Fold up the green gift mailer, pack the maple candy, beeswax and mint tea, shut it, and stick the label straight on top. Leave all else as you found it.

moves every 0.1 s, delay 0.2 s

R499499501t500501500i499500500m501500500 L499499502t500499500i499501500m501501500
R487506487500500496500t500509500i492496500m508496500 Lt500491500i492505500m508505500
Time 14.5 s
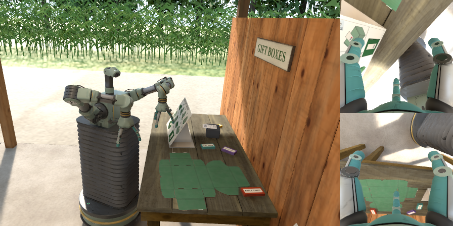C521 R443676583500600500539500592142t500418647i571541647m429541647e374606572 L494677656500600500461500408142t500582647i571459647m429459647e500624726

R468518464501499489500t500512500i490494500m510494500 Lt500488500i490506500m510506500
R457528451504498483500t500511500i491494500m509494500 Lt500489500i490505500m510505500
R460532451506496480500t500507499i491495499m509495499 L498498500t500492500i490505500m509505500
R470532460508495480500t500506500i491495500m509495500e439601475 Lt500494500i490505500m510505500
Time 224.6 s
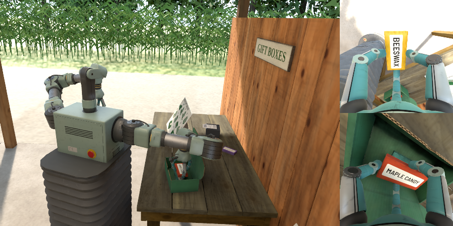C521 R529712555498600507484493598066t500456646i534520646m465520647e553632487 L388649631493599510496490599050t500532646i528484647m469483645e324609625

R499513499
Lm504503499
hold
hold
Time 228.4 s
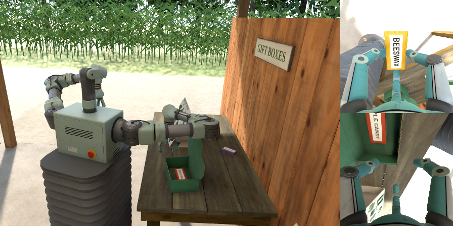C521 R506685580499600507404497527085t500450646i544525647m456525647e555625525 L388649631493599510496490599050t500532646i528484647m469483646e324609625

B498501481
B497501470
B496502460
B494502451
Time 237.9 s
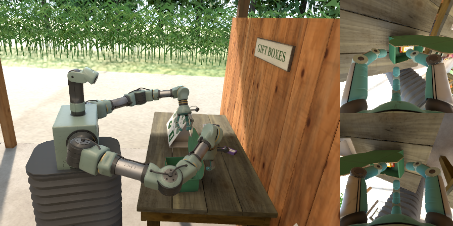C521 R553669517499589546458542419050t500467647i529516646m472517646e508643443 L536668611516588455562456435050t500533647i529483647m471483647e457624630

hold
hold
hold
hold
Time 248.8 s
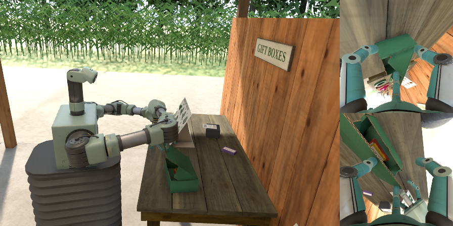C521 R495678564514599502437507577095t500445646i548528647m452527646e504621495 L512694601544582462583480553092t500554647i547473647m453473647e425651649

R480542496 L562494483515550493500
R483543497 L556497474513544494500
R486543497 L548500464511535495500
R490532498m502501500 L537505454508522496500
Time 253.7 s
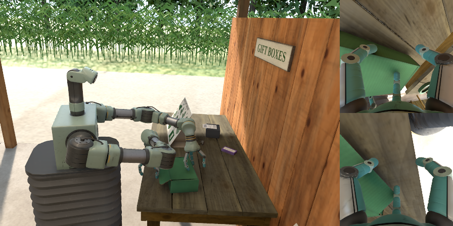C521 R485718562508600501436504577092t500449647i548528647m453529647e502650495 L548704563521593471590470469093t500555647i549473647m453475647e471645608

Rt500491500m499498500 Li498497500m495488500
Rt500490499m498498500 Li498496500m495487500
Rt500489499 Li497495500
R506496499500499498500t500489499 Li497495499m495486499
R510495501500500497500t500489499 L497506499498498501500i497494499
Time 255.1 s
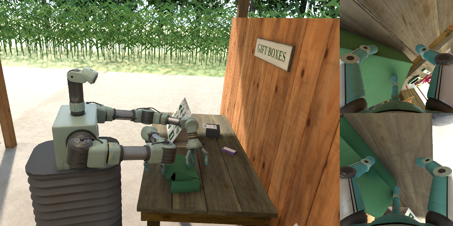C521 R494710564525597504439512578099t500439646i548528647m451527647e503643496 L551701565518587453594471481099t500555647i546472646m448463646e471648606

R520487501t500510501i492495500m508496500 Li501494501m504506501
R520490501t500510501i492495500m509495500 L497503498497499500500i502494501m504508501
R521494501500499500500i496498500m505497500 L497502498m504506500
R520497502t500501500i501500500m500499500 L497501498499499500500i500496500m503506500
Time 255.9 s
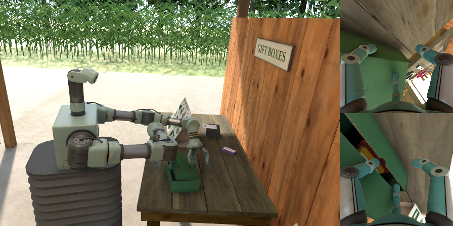C521 R506706566527596504439514578083t500449647i543525647m459525646e504642495 L552702565517584448594471484094t500555647i549470647m453474647e471649606

R503510499500500501500m495501500 L494504494510504497500m498496500
R503509499t500498500i502501500 L494505494511504497500
R502506499i502501500m494501500 L495505494509504497500i499499500m498493501
Rt500498500i502501500m492502500 Lm497492501
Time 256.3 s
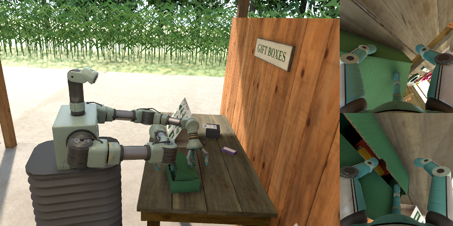C521 R507710566526596504438513578087t500447647i546526647m459526646e503645495 L551702564517588455593470477093t500555647i548470646m453477646e472647606

Rt500498500m492502500 Li499500500
Rt500498500m493502500 L498506497502500500500m496490501
Rt500498500m494501500 Li500501500m495488501
Li500502500m494487501
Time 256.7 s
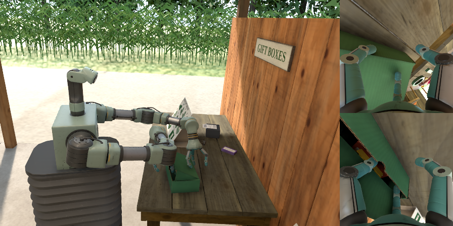C521 R507711566526596504439513578093t500445647i547527647m453528647e503646495 L550702564518590459592470473092t500555647i548470646m454479646e472646606

Lm494487501
R501495499 Lm494486501
R500490498501499499500m496500499 L497506496503501499500m494485501
R499485498501499498500 L497507495505501498500m494484501
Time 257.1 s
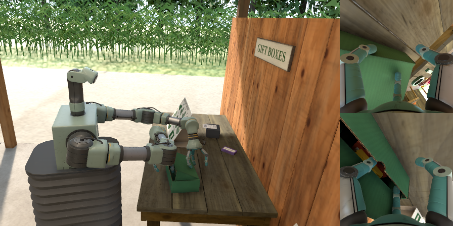C521 R507711566526596504439514578095t500444647i547527647m452529647e503646495 L551702564517590459592470474093t500555647i548472646m453478646e472646606

R497481497501499497500t500499499m497499499 L497507495506501498500m493483500
R496482497500499496500 L496508495506501498500m493482500
R496487497500500493500 L496509495505501498500m493481500
R496492498501500491500m497498500 Lm493481500
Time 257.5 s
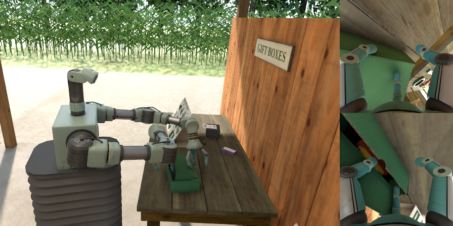C521 R506707566528596505438514577095t500444646i547527647m451529646e504643494 L551702564518591462591470473093t500555647i548472646m452477646e472645606

R495496498502500489500e499499503 Lm493480500
R494498498502500488500e498501505 Lm493479500
R494498498502501488500m496497500e498501505 L496509496503501499500m492478499
R492497498502501490500t500500501
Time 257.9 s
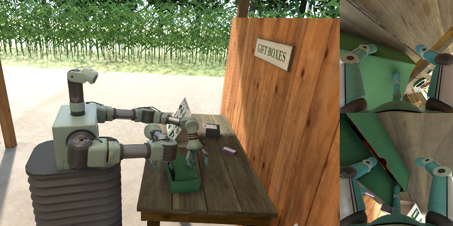C521 R504706565538592506439520577095t500444646i547527647m452529647e504641495 L551702563519591463591470472093t500555647i548472646m453475646e472645606

R490495498t500499501 Lm492478499
R487493497
R486492497500500499500m501500500 Lm495482498
R483491497500499501500t500496500m502501500 L496508498503501498500
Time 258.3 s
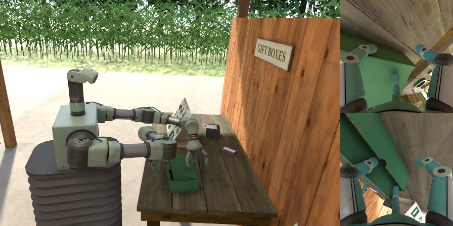C521 R501706564545589507442523578094t500447647i547527647m449526647e503640497 L551702563518591463591470472098t500555647i548472646m448469647e472645605

R478488496499499503500 L496508498504502498500m499486498
R473485496499499505500t500496500m502501500 L495507497505502497500m500487499
R469483495499500507500 L496505498506502497500m501491499
R471485496499500507500t500501500 L496503498506502497500m505494499
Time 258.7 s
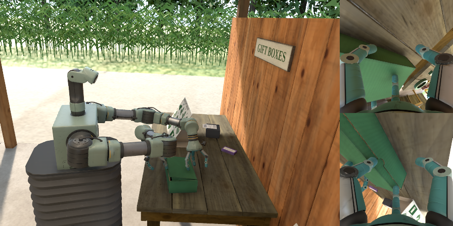C521 R497704564543590507441522578095t500444647i547527647m451527647e503638498 L550704563518592465591470471101t500555647i548472646m446463646e472646606

R480490497 L497503498507501496500m506497500
L497505497508501496500m507499500
L498506497509500495500m508501501
L498508498509500496500m509503501
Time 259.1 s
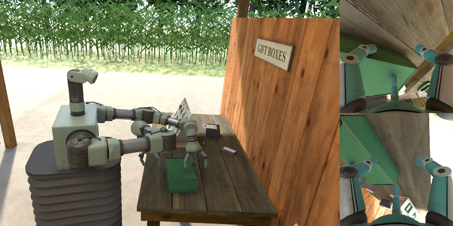C521 R488700562537593506440519578095t500444647i547527647m452528647e502632500 L550704562521593470590470468102t500555647i548472646m447460645e472645606

Lm510504502
Lm511505502
R501499499 Lm512506502
Lm513508502
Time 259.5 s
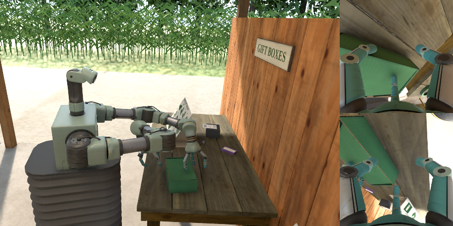C521 R488700562537593506440519578095t500444647i547527647m452528647e502632500 L549704562522594475589471466101t500555647i548472646m448463645e473644605

Lm513509503
Lm514510503
Lm514511503
Lm515512503
R501499499 Lm515513502
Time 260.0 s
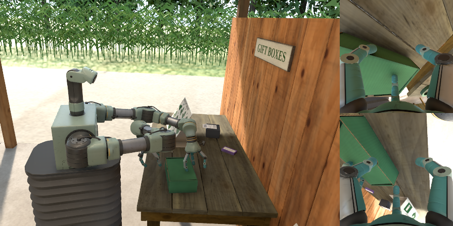C521 R488700562537593506440519578095t500444647i547527647m452528647e502632500 L549704562521595475589471466099t500555647i548472646m449466645e473644605

Lm516514502
Lm516515502
Lm517516502
Lm517517501
Lm517515501
R501498498t500503500i497499500m503498500 L503508500t500499499i497502500m511508500
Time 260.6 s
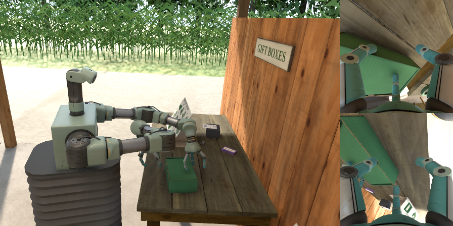C521 R488700562537593506440519578095t500444647i547527647m452528647e502632500 L548704562520595475589471465096t500555647i548472646m450471647e473644605

R504485492499498501500t500511500i490494500m510494500 L503500500t500490500i490506500m511503500
R508469485498496502500t500511500i490494500m510494500e507481482 L503489500t500490500i489507500m513502500e501500499
R513458476497493502500t500510500i490494500m510494500 L505476501t500490500i490506500m513502500e504486498
R516456469496491503500t500512500i490494500m510494500 L506462500t500489500i490506500m512503500e503478498
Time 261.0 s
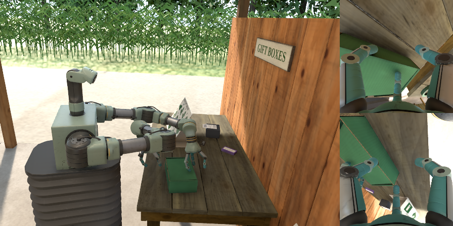C521 R489698562537593506439519577081t500451647i542524647m458524647e503630498 L549704561521595475589471465083t500550647i542475646m454479646e473644605

R518459462495488503500t500512500i489494500m511494500 L505444501501500497500t500488500i491505500m505502500
R521464457495486504500t500513500i489494500m511494500 L502432503500501497500t500495500i496503500m504502500
R523470452494485505500t500504499i495497499m505497499 L498423510499503495500t500498500i499501500m501500500
R526476450494484505500t500503500i498499500m502499500e508500441 L494419517497506493500t500496499i495503499m506503499
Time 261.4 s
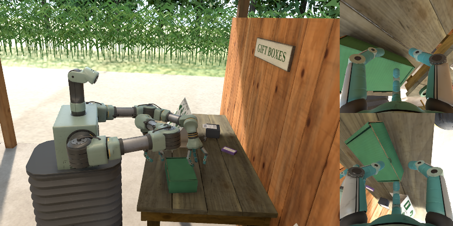C521 R495685552533594505431520569053t500466647i530517647m470517647e507621486 L551693562524594477589469465056t500536647i531482647m468482646e473635606

R527480449494484505500t500504499i496498499m503498499e506505439 L489420528495509489500t500497500i498501500m502501500
R528484449494483505500t500510497i490494496m510494496e503509440 L486424537494512485500t500496499i494503499m505503499
R528486448494483505500t500502500i498499500m502499500e500510442 L481431549493514481500t500500501i501500501m500500501
R527488447494483505500t500498501i502501501e497510444 L478437557492516476500
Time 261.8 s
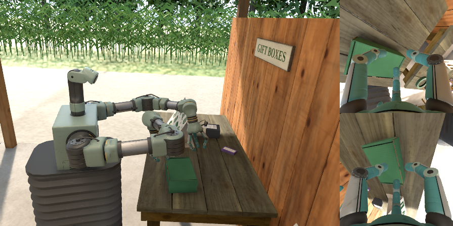C521 R503678537527596505419520555040t500472646i524514646m475514646e510621466 L550668568530591473583461461049t500533646i528484646m471483646e467623616

R527490447494483505500e495514445 L475446565492518472500
R528492447494483505500 L474453570492518469500i501499500
R528494447495482506500 L472462574493518466500
R529496446495482506500 L472468577494517463500
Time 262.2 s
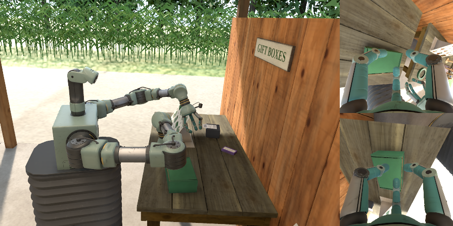C521 R513674521521598503409519537038t500473646i523514646m476514646e510624448 L544648585547579460562438452050t500533647i529484647m471483647e451624636

R529498446496482506500 L471475579495516461500
R528501446496482505500 L471480581496514459500
R528504446496482505500 L471486582497512458500
R527506448497483505500 L472490580498510458500
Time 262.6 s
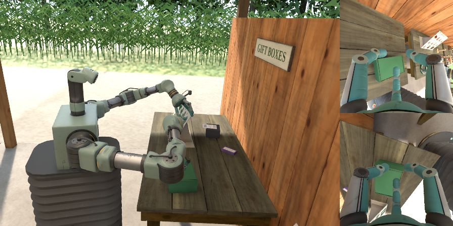C521 R521673507515599502403514521039t500472646i524514646m476514646e507627437 L536639605563557447529420447050t500533647i529483647m471483647e434632647

R520505461498487504500 L478494560499506468500
R511503477 L487496535500503480500
hold
hold
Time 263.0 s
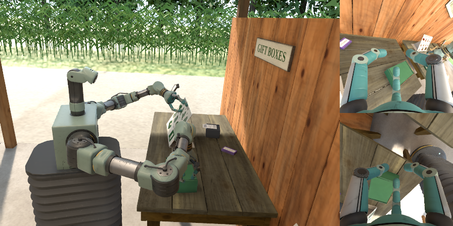C521 R531675490509600500400509501039t500472646i524514646m476514646e503632425 L526634632575524438483416448050t500533647i529483647m471483647e417644653

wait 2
R499499499
hold
R498499499 L499499497
hold
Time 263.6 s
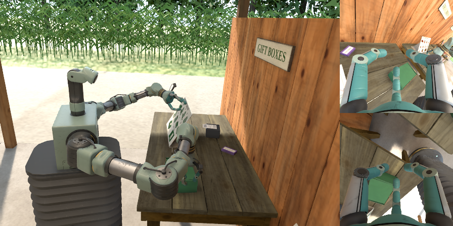C521 R532675489509600500400509499039t500472646i524514646m476514646e503632424 L526634634575521438479417447050t500533647i529483647m471483647e416645653

hold
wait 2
B500501500
B500504498
B500509496
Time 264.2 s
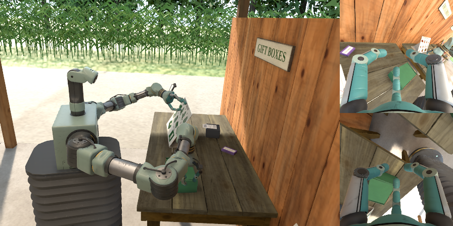C521 R531675489509600500400509499039t500472646i524514646m476514646e503632424 L526634633575521438479417447050t500533647i529483647m471483647e416645653

B500514494
B501519492
L498499502 B501524490
B501530488
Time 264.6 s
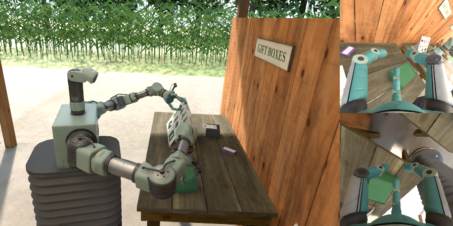C521 R530675491509600500400509501039t500472646i524514646m476514646e500632428 L526634635574521437479418448050t500533647i529483647m471483647e417645658

B501534486
B501539484
B501543483
B501548481
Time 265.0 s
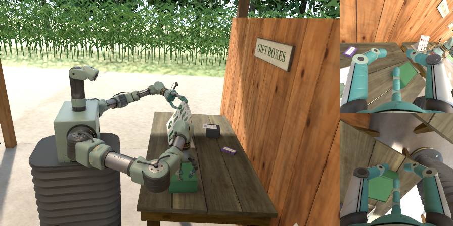C521 R526675499509600500400509505039t500472646i524514646m476514646e494632436 L528634643572521434477417449050t500533647i529483647m471483647e420645669

B502551479
B502555477
B503558476
B503561475
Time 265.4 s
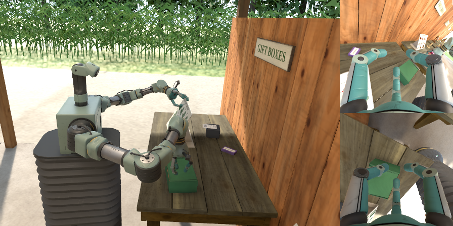C521 R521675512509600499401509510039t500472646i524514646m476514646e485632451 L531634655568521430474417450050t500533647i529483647m471483647e424645688

B503564474
B502567473
B503569472
B503571471
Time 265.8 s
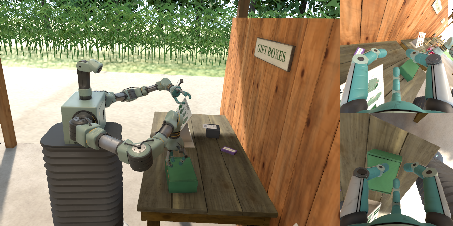C521 R515675528508600499402509517039t500472646i524514646m476514646e475632469 L536634670563521425470417452050t500533647i529483647m471483647e432645710

B503572470
B503574470
R499499500 B504574470
B504575469
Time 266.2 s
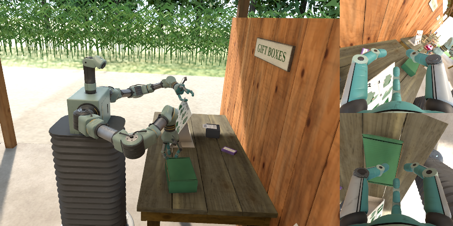C521 R510675546508600498404509525039t500472646i524514646m476514646e466632491 L542634687556521420466417455050t500533647i529483647m471483647e442645734

B503574469
B503574470
B503573470
B503572470
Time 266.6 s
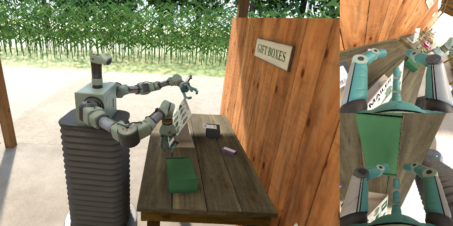C521 R507675563508600497406509533039t500472646i524514646m476514646e459632509 L550634701550521416463417457050t500533647i529483647m471483647e452645753

B503571471
B503569472
B503567473
B503564473
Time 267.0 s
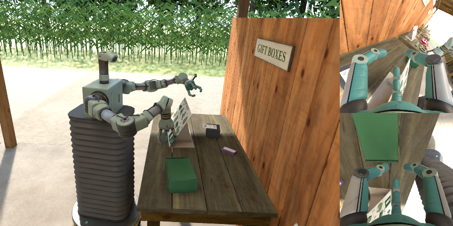C521 R505675585508600497409509541039t500472646i524514646m476514646e452632538 L560634718542521412459417461050t500533647i529483647m471483647e469645781

B503562475
B502558476
B502555478
B502551479
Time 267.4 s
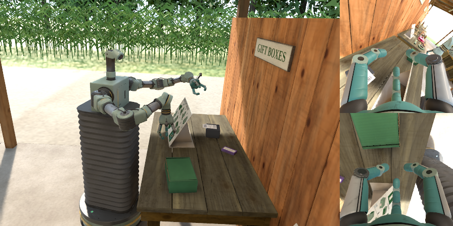C521 R505675601508600496412509548039t500472646i524514646m476514646e448632558 L569634730536521409457417464050t500533647i529483647m471483647e483645800

B502547481
B501543482
B501539484
B501534486
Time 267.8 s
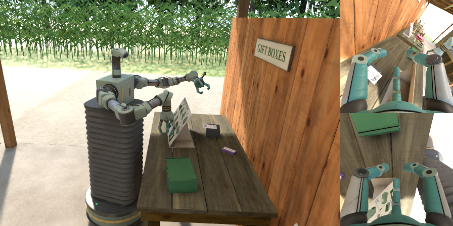C521 R505675614507600495415509552039t500472646i524514646m476514646e446632574 L577634739531521407455417466050t500533647i529483647m471483647e495645813

B501529488
B501524490
R498499498500500500500 B500519492
B500514494
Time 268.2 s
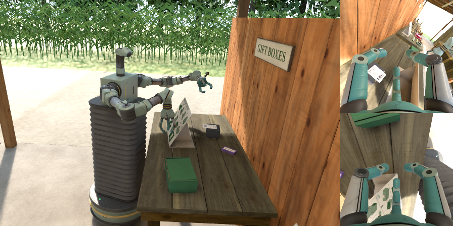C521 R506675622507600495417509555039t500472646i524514646m476514646e446632584 L582634744527521406454417468050t500533647i529483647m471483647e503645822

R498499499 B500509496
hold
hold
hold
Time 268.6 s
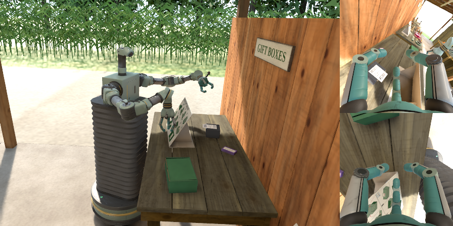C521 R506675625507600495418509556039t500472646i524514646m476514646e445632587 L584634746526521406453417469050t500533647i529483647m471483647e505645825

hold
hold
hold
hold
